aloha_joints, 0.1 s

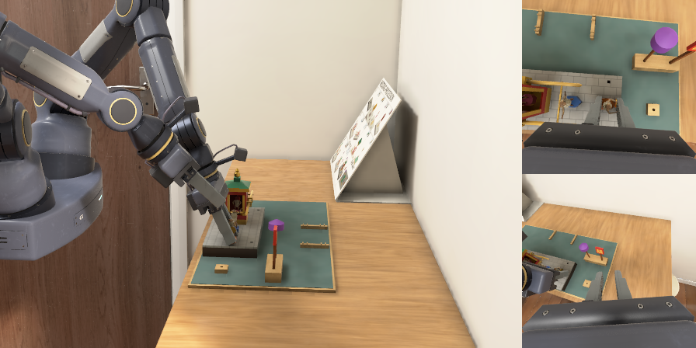R joints 80 25 70 122 121 -13 5, 480 -297 184, 66 23 -71, 34 -94 0, 21. L joints -42 63 -3 91 122 -33 87, 489 -107 47, 41 -1 -91, -2 -100 0, 25. Torso joints 523. Base. Camera 627 -1510 550, -5 96 -26, 100 6 1
[-0.727, 1.094, -0.049, 1.592, 2.128, -0.572, 1.517, 0.23, 1.399, 0.445, 1.216, 2.129, 2.118, -0.230, 0.086, 0.19, 0.523, 0.000, 0.000, 0.000]

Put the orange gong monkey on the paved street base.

[-0.727, 1.096, -0.051, 1.592, 2.126, -0.570, 1.518, 0.37, 1.399, 0.444, 1.217, 2.129, 2.118, -0.230, 0.086, 0.19, 0.523, 0.000, 0.000, 0.000]
